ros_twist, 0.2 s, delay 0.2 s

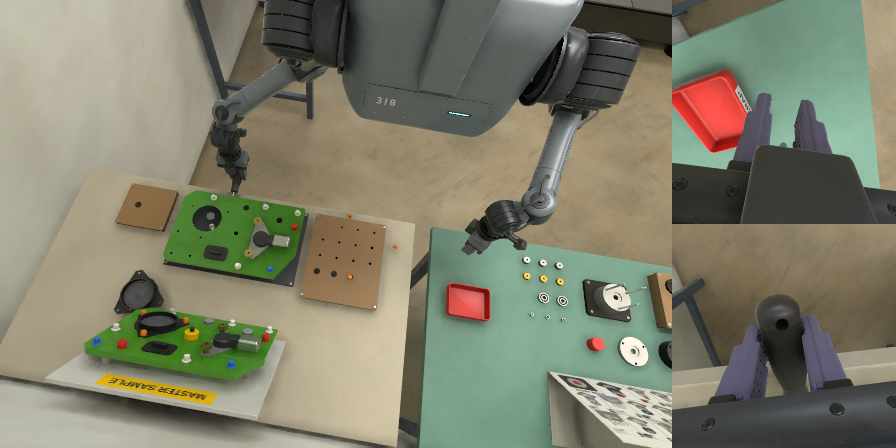R -41 -504 16, 1 0 -100, -5 100 0, 33. L 130 270 142, 0 0 -100, -87 49 0, 24. Base. Camera 572 -109 1135, -40 -2 -92, -17 98 5

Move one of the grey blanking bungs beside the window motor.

right_twist: {linear: {x: -0.153, y: -0.005, z: -0.002}, angular: {x: 0.00, y: 0.00, z: 0.00}}
right_gripper: {position: 0.001}
left_twist: {linear: {x: 0.000, y: 0.000, z: 0.000}, angular: {x: 0.00, y: 0.00, z: 0.00}}
left_gripper: {position: 0.024}
cmd_vel: {linear: {x: 0.000, y: 0.000}, angular: {z: 0.00}}
